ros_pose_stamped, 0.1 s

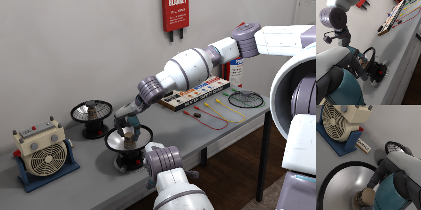R 790 54 898, 1 -1 -100, 98 18 1, 27, tips 21 25 153, 22 90 155, 9 55 79. L 536 208 929, 42 -1 -91, -64 71 -31, 46, tips 22 -12 153, 21 -103 155, 9 -54 93. Base. Camera -63 813 1632, 59 -66 -47, -76 -64 -6
right_pose: {position: {x: 0.7902, y: 0.0536, z: 0.8985}, orientation: {x: 0.641, y: 0.767, z: -0.002, w: 0.006}}
right_gripper: {position: 0.0269}
right_thumb: {thumb_x: 0.0208, thumb_y: 0.0253, thumb_z: 0.1530}
right_index: {index_x: 0.0224, index_y: 0.0900, index_z: 0.1548}
right_middle: {middle_x: 0.0086, middle_y: 0.0554, middle_z: 0.0793}
left_pose: {position: {x: 0.5364, y: 0.2077, z: 0.9290}, orientation: {x: -0.374, y: 0.902, z: -0.088, w: 0.198}}
left_gripper: {position: 0.0461}
left_thumb: {thumb_x: 0.0216, thumb_y: -0.0123, thumb_z: 0.1532}
left_index: {index_x: 0.0215, index_y: -0.1032, index_z: 0.1545}
left_middle: {middle_x: 0.0088, middle_y: -0.0544, middle_z: 0.0928}
base: {forward: 0.0000, left: 0.0000, turn_left: 0.000}

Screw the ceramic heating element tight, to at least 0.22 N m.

right_pose: {position: {x: 0.7904, y: 0.0544, z: 0.8976}, orientation: {x: 0.497, y: 0.868, z: 0.005, w: -0.001}}
right_thumb: {thumb_x: 0.0210, thumb_y: 0.0248, thumb_z: 0.1530}
right_index: {index_x: 0.0224, index_y: 0.0901, index_z: 0.1548}
right_middle: {middle_x: 0.0086, middle_y: 0.0547, middle_z: 0.0865}
left_pose: {position: {x: 0.5365, y: 0.2079, z: 0.9283}, orientation: {x: -0.374, y: 0.902, z: -0.087, w: 0.197}}
left_gripper: {position: 0.0464}
left_thumb: {thumb_x: 0.0216, thumb_y: -0.0116, thumb_z: 0.1532}
left_index: {index_x: 0.0210, index_y: -0.1031, index_z: 0.1545}
left_middle: {middle_x: 0.0088, middle_y: -0.0545, middle_z: 0.0930}
